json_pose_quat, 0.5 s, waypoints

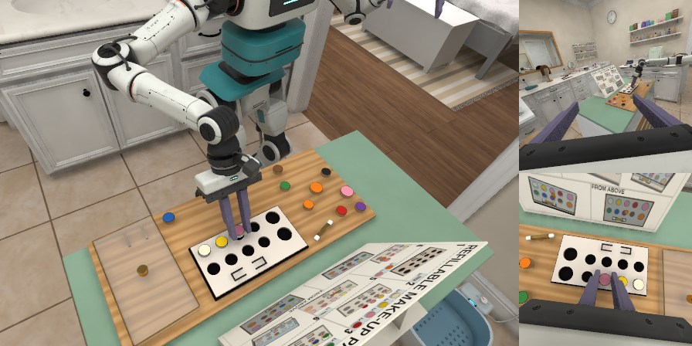R 510 -510 55, 39 -7 -92, -18 -98 0, 26. L 393 249 338, 49 -85 -19, -87 -49 -2, 128. Base. Camera 765 -779 706, -41 50 -76, 68 72 10
{"right": {"position": [0.510, -0.510, 0.055], "rotation": [0.017, 0.975, -0.090, 0.201], "gripper": 0.026}, "left": {"position": [0.393, 0.249, 0.338], "rotation": [0.314, 0.663, -0.393, 0.555], "gripper": 0.128}, "base": [0.000, 0.000, 0.000]}

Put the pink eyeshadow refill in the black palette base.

{"right": {"position": [0.510, -0.509, 0.047], "gripper": 0.000}}
